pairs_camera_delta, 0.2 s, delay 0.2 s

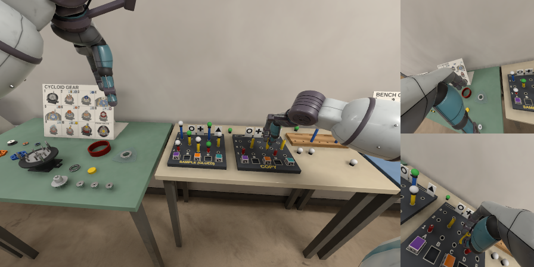R 314 30 708, 0 80 60, 7 -60 80, 0, tips 21 46 153, 34 69 155, 9 64 153. L -249 -116 428, 0 83 56, 50 48 -72, 119, tips 22 14 152, 30 -130 154, 6 -130 154. Base. Camera 1352, 0 -83 -56

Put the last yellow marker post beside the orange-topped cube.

R: position x=-6 y=+15 z=+9 rotation rx=+0.0 ry=-0.2 rz=+0.2 thumb thumb_x=+2 thumb_y=+9 thumb_z=-2 index index_x=-2 index_y=-8 index_z=-3 middle middle_x=+0 middle_y=-1 middle_z=+1 | L: position x=+0 y=+0 z=+0 | base forward=+0 left=+0 turn_left=+0.0
